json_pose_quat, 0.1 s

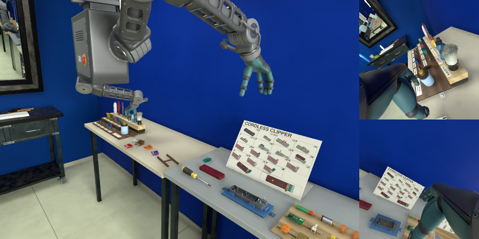R 392 -509 1401, 0 0 -100, 100 0 0, 96, tips 15 -12 123, 21 106 124, 4 106 125, -13 107 122. L 323 510 1019, 4 -2 -100, 33 -94 3, 38, tips 15 -11 124, 15 -83 125, 6 -44 74, -10 -41 66. Base. Camera -276 -1020 1534, 54 79 -30, 83 -55 3
{"right": {"position": [0.392, -0.509, 1.401], "rotation": [0.000, -0.707, -0.707, 0.000], "gripper": 0.096, "thumb": [0.015, -0.012, 0.123], "index": [0.021, 0.106, 0.124], "middle": [0.004, 0.106, 0.125], "ring": [-0.013, 0.107, 0.122]}, "left": {"position": [0.323, 0.510, 1.019], "rotation": [0.011, 0.986, 0.167, 0.018], "gripper": 0.038, "thumb": [0.015, -0.011, 0.124], "index": [0.015, -0.083, 0.125], "middle": [0.006, -0.044, 0.074], "ring": [-0.010, -0.041, 0.066]}, "base": [0.000, 0.000, 0.000]}

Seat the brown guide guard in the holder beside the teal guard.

{"left": {"position": [0.327, 0.466, 0.986], "rotation": [0.023, 0.982, 0.177, -0.057], "thumb": [0.015, -0.010, 0.124], "index": [0.015, -0.084, 0.125]}}
